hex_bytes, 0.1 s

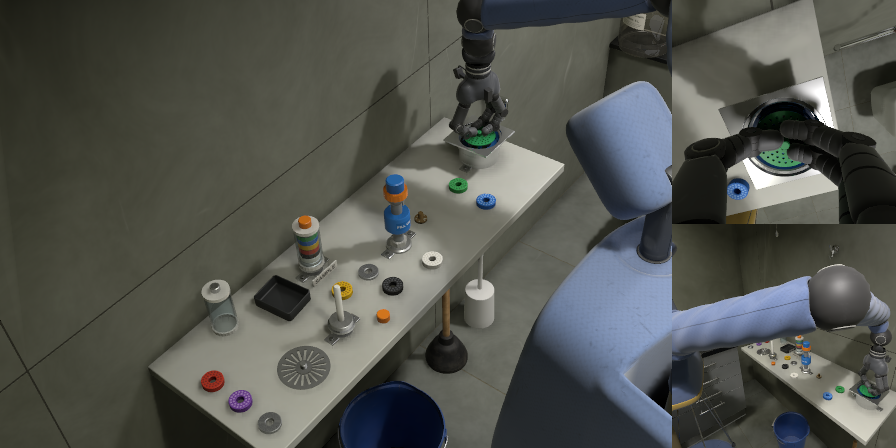R 229 1279 1701, 0 100 0, 88 0 48, 0, tips 0 -12 159, 15 5 158, -15 14 160. Camera 1350, -6 67 74, 100 10 0

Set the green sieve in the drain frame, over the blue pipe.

7F8802834800800800FFF800800800800800800800800800
